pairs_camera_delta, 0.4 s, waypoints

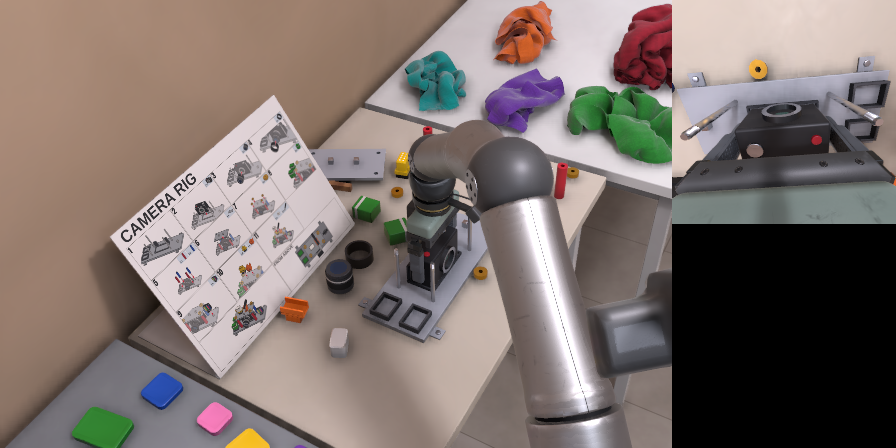R 179 55 1415, 10 73 68, -54 61 -58, 110. Base. Camera 1063, -10 -73 -68

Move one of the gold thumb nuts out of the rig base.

position x=-2 y=-13 z=-12
